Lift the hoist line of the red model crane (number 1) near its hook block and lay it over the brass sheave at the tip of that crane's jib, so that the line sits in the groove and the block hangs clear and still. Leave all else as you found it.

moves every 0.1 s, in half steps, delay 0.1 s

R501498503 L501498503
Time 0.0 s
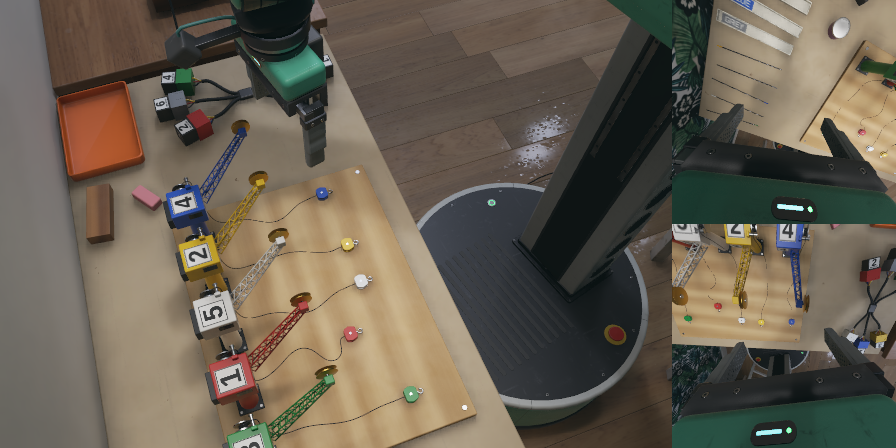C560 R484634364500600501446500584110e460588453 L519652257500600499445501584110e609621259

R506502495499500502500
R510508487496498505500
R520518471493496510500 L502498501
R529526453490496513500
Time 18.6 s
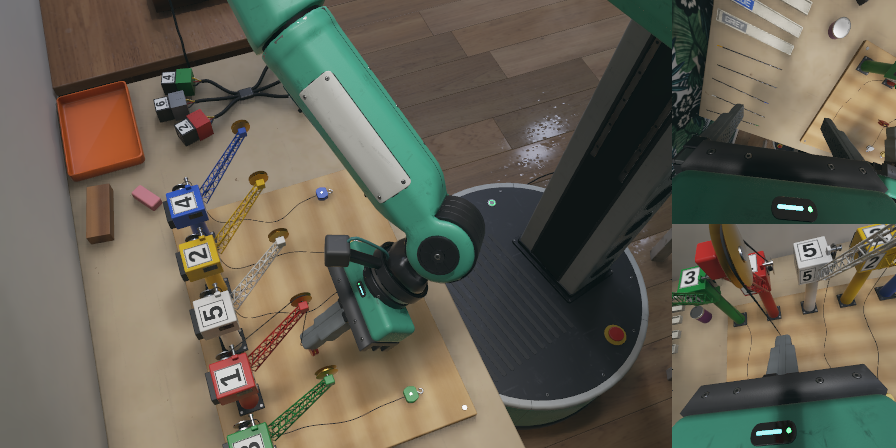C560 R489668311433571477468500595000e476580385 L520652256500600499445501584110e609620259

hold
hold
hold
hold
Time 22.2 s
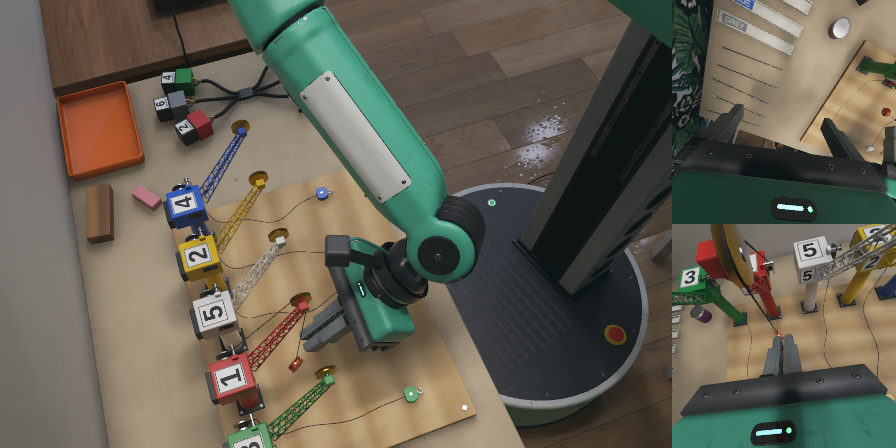C560 R489668311433571477468500595004e476580385 L520652256500600499445501584110e609620259

hold
hold
hold
hold
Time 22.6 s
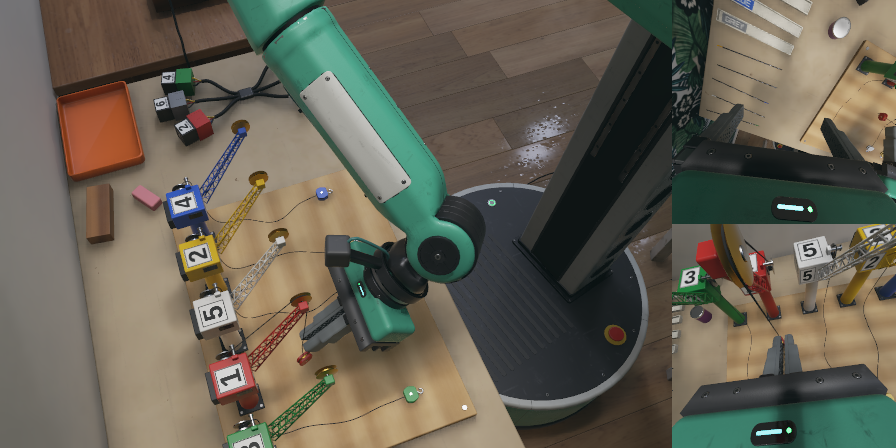C560 R489668311433571477468500595004e476580385 L520652256500600499445501584110e609620259

hold
hold
hold
hold
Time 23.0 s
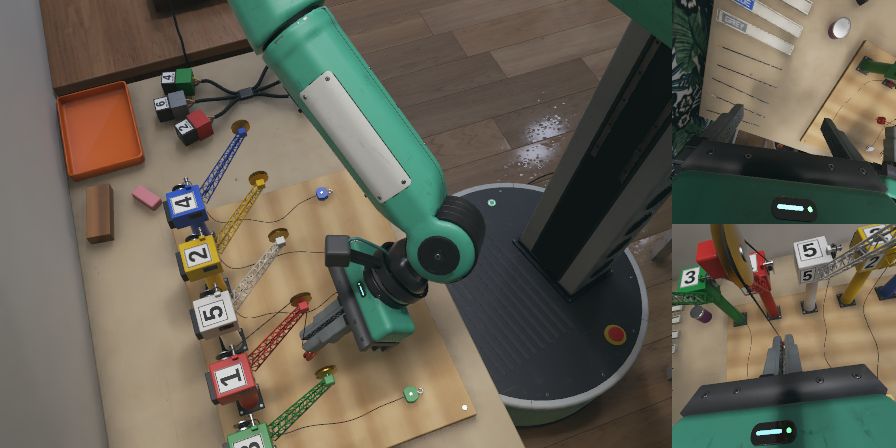C560 R489668311433571477468500595004e476580385 L520652256500600499445501584110e609620259

hold
hold
hold
hold
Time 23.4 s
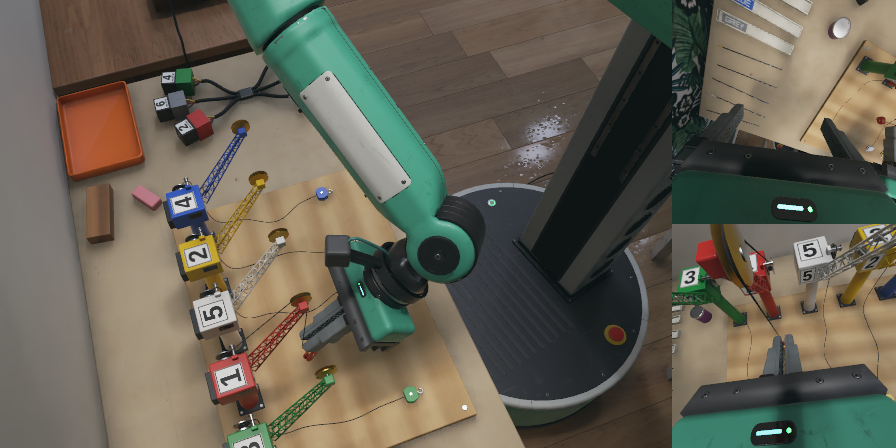C560 R489668311433571477468500595004e476580385 L520652256500600499445501584110e609620259

hold
hold
hold
hold
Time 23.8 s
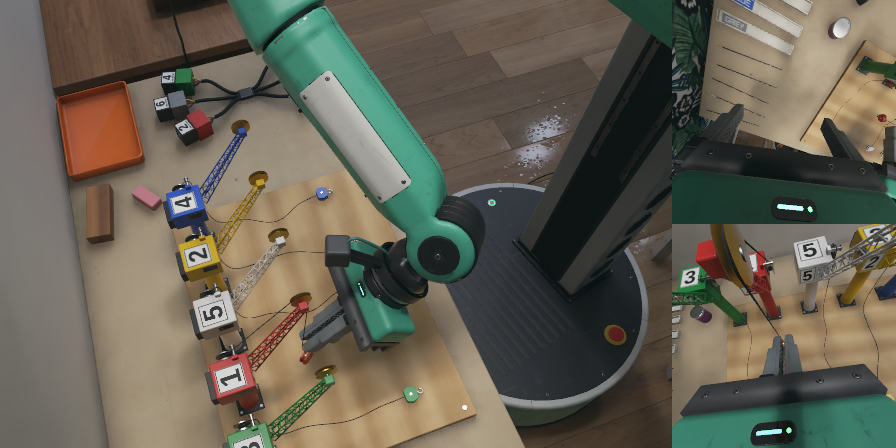C560 R489668311433571477468500595004e476580385 L520652256500600499445501584110e609620259

hold
hold
hold
hold
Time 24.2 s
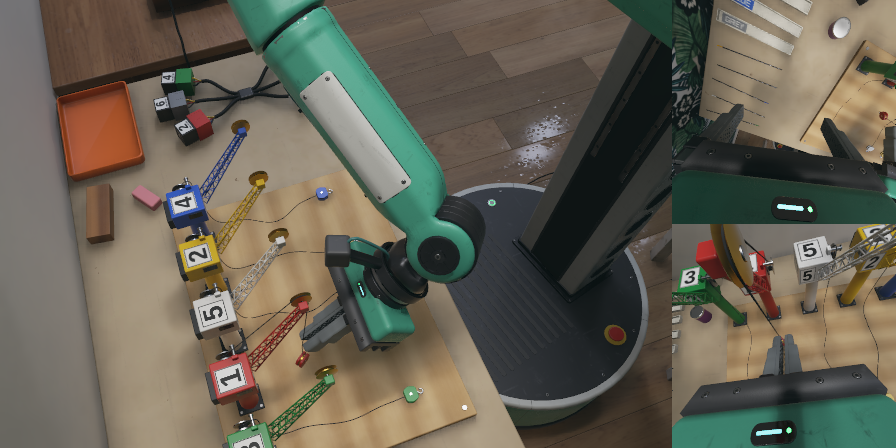C560 R489668311433571477468500595004e476580385 L520652256500600499445501584110e609620259

hold
hold
hold
hold
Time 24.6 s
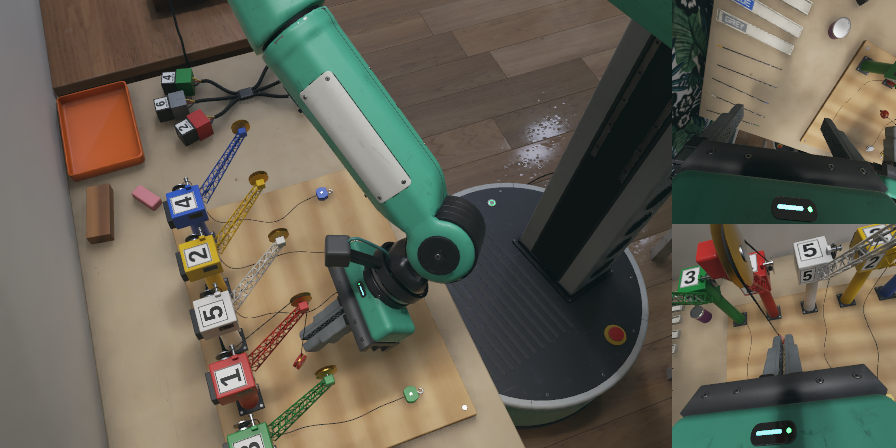C560 R489668311433571477468500595004e476580385 L520652256500600499445501584110e609620259

hold
hold
hold
hold
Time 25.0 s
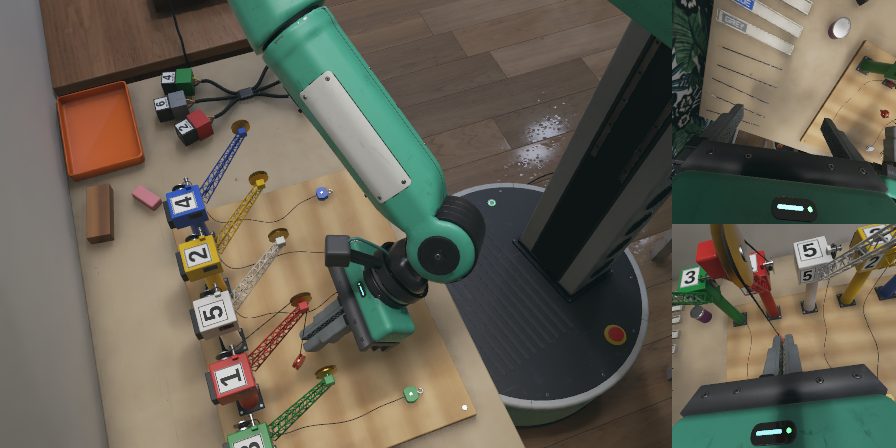C560 R489668311433571477468500595004e476580385 L520652256500600499445501584110e609620259

hold
hold
hold
hold
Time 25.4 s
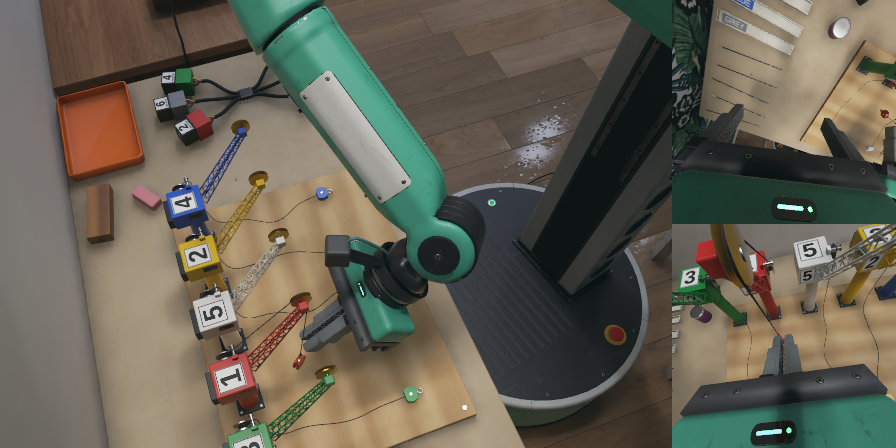C560 R489668311433571477468500595004e476580385 L520652256500600499445501584110e609620259

hold
hold
hold
hold
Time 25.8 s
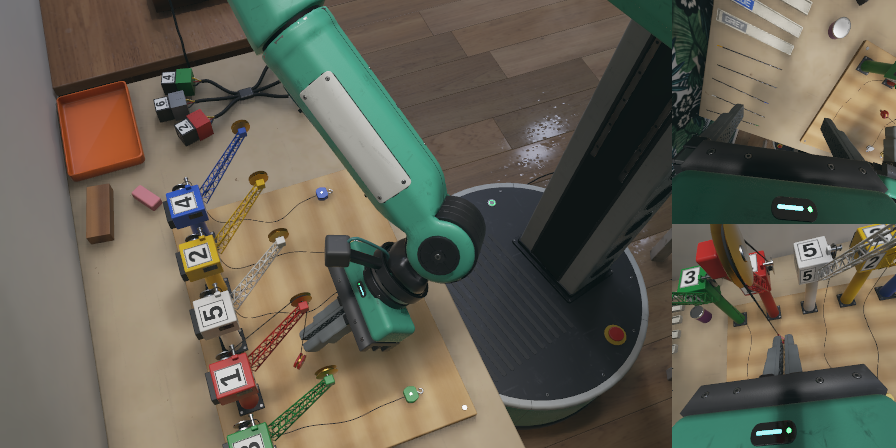C560 R489668311433571477468500595004e476580385 L520652256500600499445501584110e609620259

hold
hold
hold
hold
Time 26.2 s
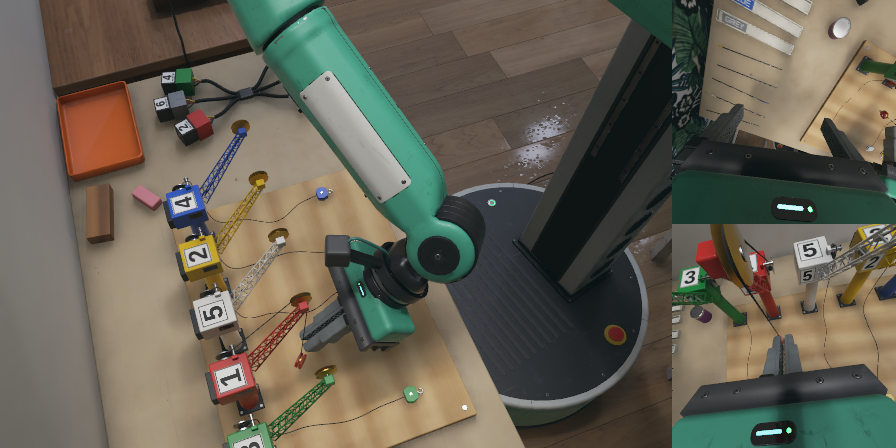C560 R489668311433571477468500595004e476580385 L520652256500600499445501584110e609620259

hold
hold
hold
hold
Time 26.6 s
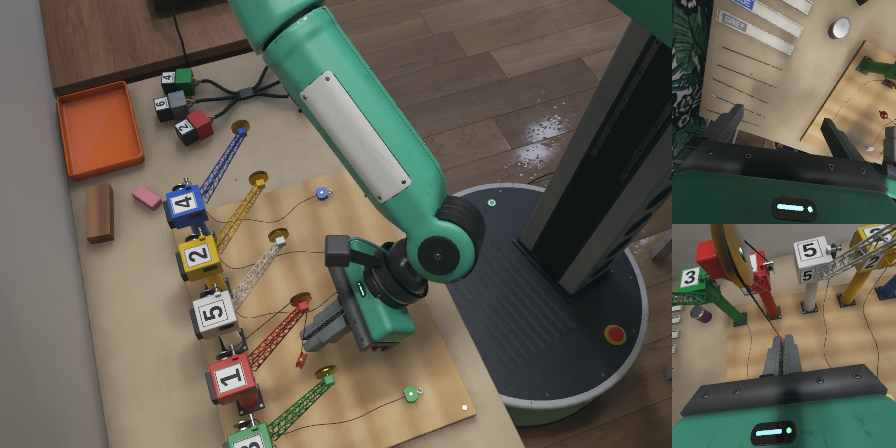C560 R489668311433571477468500595004e476580385 L520652256500600499445501584110e609620259

hold
hold
hold
hold
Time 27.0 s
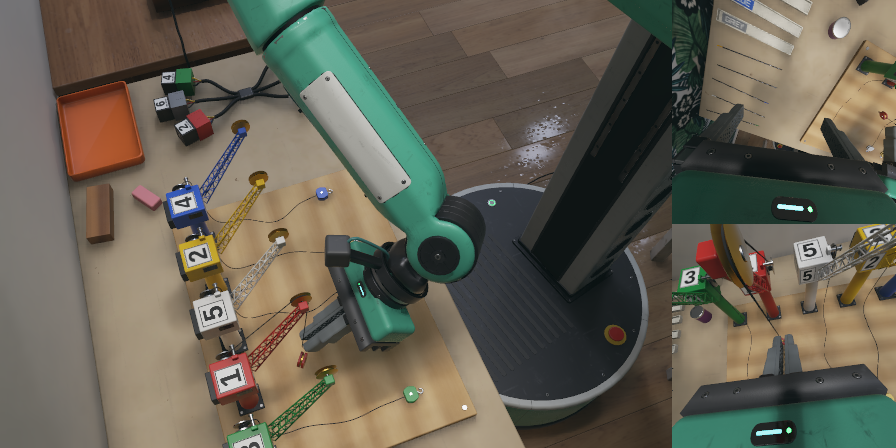C560 R489668311433571477468500595004e476580385 L520652256500600499445501584110e609620259

hold
hold
hold
hold
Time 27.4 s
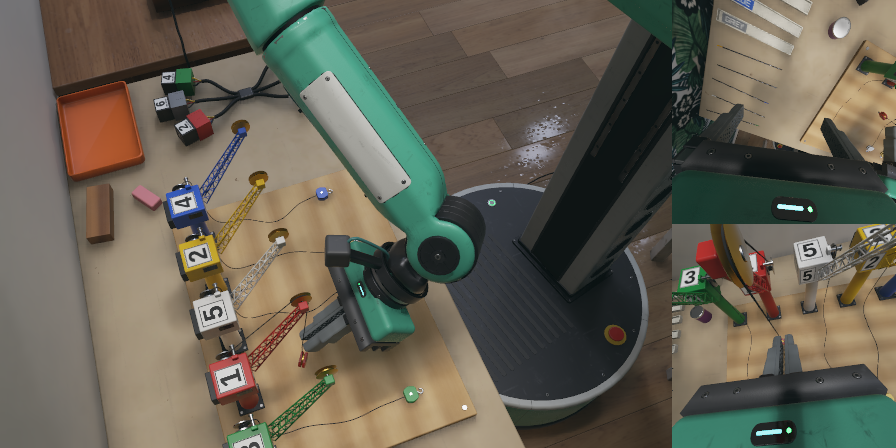C560 R489668311433571477468500595004e476580385 L520652256500600499445501584110e609620259

hold
hold
hold
hold
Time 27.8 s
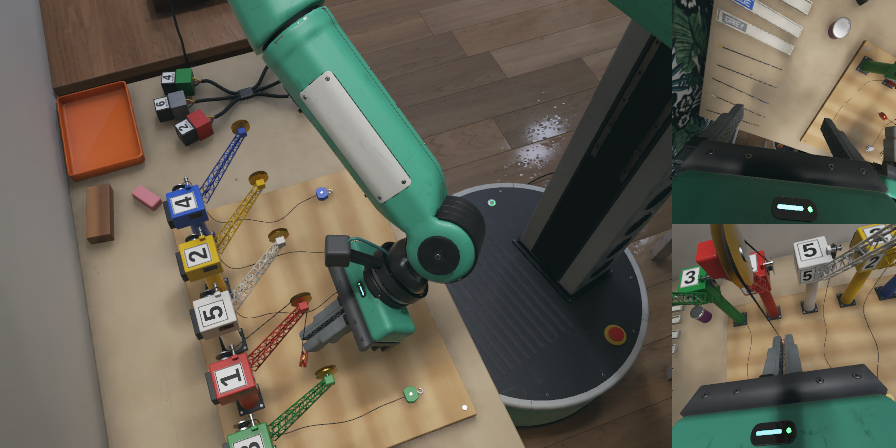C560 R489668311433571477468500595004e476580385 L520652256500600499445501584110e609620259

hold
hold
R503498503
R507498504
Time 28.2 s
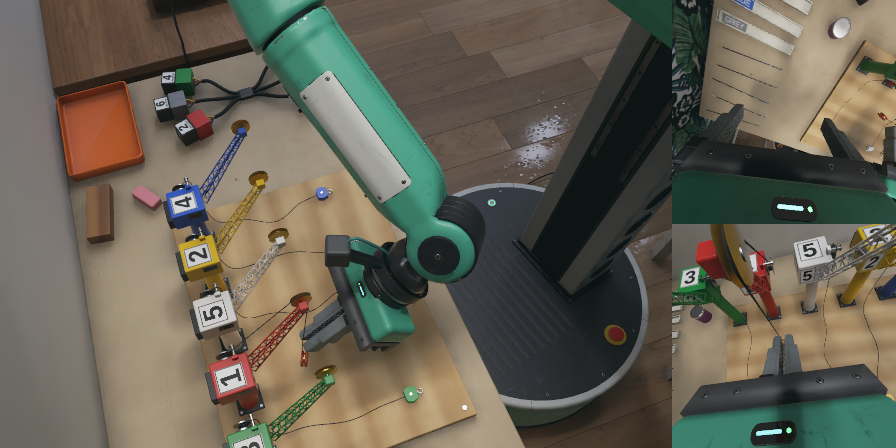C560 R489668311433571477468500595004e476580385 L520652256500600499445501584110e609620259

R511498505
R513498506
R510498507
R508498507
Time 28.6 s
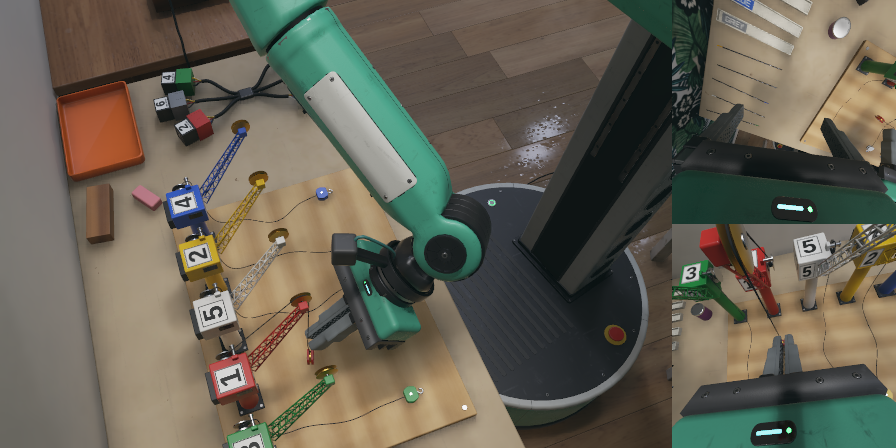C560 R492668311433571477467500595004e477580384 L520652256500600499445501584110e609620259

hold
R505498504
R505498504
R507498504
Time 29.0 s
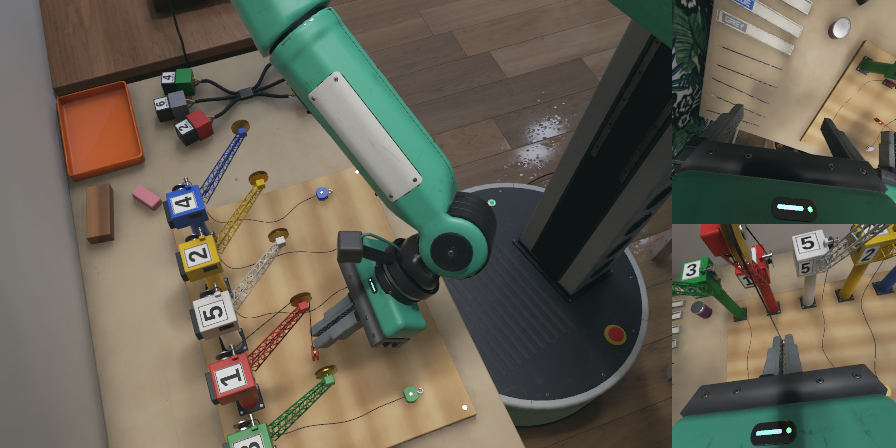C560 R492668312433571477468500595004e477580384 L520652256500600499445501584110e609620259

R507498504
R509498505500500500505
R520496510501500498500
R531492514502500492533
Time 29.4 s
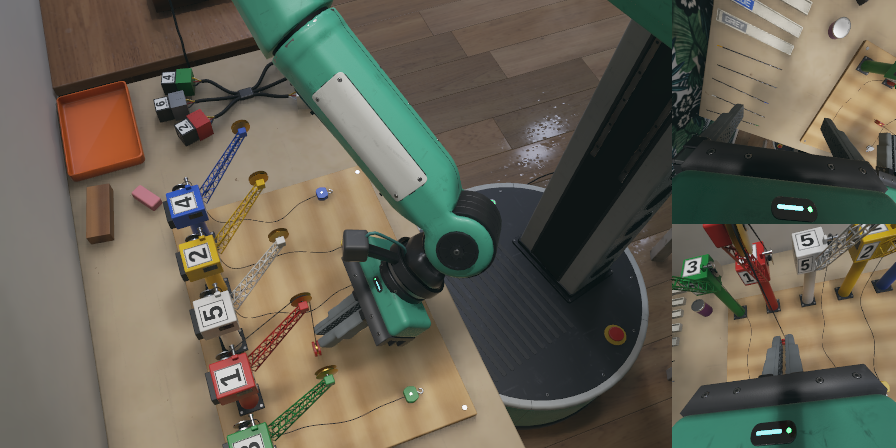C560 R494668312433571477468500595008e477580384 L520652256500600499445501584110e609620259

R547482519504500487500
R557472524508500481540
R559464525510500476534
R554460521511498472535
